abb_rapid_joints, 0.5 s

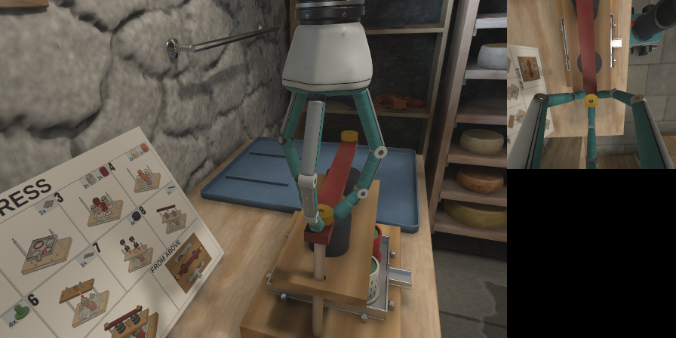R joints 102 -15 -92 79 100 -87 -50, 468 290 233, 0 0 -100, -80 60 0, 23, tips 0 -18 198, 15 9 198, -16 9 198. Torso joints 382. Base. Camera 428 622 453, 31 -85 -43, -95 -31 -6
MoveAbsJ [101.7,-14.9,-92.1,78.7,100.4,-87.2,-50.2], vmax, fine, tool0;
g_MoveTo 23.3;
Set_thumb [0.0,-18.2,198.1];
Set_index [15.2,8.7,198.5];
Set_middle [-15.8,9.4,198.4];
Set_torso [382.1];
Set_base [0.0,0.0,0.0];

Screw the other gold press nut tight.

MoveAbsJ [105.4,-15.6,-95.9,78.0,105.1,-83.7,22.4], vmax, fine, tool0;
g_MoveTo 7.9;
Set_thumb [0.0,-5.1,194.1];
Set_index [-2.7,-0.1,191.5];
Set_middle [0.2,-3.6,191.4];
Set_base [0.1,0.0,0.0];
